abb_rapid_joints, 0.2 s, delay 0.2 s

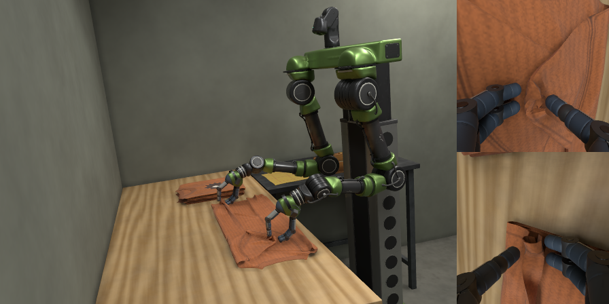R joints 17 -21 124 35 -34 138, 496 -297 32, 57 -6 -82, -82 -12 -56, 28, tips 0 -24 146, 12 22 147, -12 22 147. L joints 8 -28 131 31 -38 143, 450 220 35, 51 -5 -86, 83 -24 50, 28, tips 0 23 145, 12 -22 146, -12 -22 146. Torso joints 561. Base. Camera 958 1497 646, -27 -94 -20, -95 30 -12
T_ROB_R: MoveAbsJ [17.2,-21.3,123.7,34.6,-33.9,137.7], vmax, fine, tool0;
T_ROB_R: g_MoveTo 28.5;
T_ROB_R: Set_thumb [0.0,-23.6,145.7];
T_ROB_R: Set_index [11.5,21.8,147.2];
T_ROB_R: Set_middle [-11.5,22.1,146.9];
T_ROB_L: MoveAbsJ [7.9,-28.0,130.6,31.3,-37.6,142.8], vmax, fine, tool0;
T_ROB_L: g_MoveTo 28.0;
T_ROB_L: Set_thumb [0.0,23.3,145.2];
T_ROB_L: Set_index [11.5,-21.8,146.2];
T_ROB_L: Set_middle [-11.5,-21.8,146.3];
Set_torso [560.6];
Set_base [0.0,0.0,0.0];

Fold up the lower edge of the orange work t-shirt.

T_ROB_R: MoveAbsJ [17.4,-21.5,125.5,32.0,-37.0,140.7], vmax, fine, tool0;
T_ROB_R: g_MoveTo 28.7;
T_ROB_R: Set_thumb [0.0,-23.5,145.8];
T_ROB_R: Set_index [11.5,21.9,147.2];
T_ROB_R: Set_middle [-11.5,21.9,147.2];
T_ROB_L: MoveAbsJ [8.4,-28.6,132.3,30.3,-40.0,143.9], vmax, fine, tool0;
T_ROB_L: g_MoveTo 27.6;
T_ROB_L: Set_thumb [0.0,23.1,145.2];
T_ROB_L: Set_index [11.5,-21.8,146.0];
T_ROB_L: Set_middle [-11.5,-21.7,146.4];
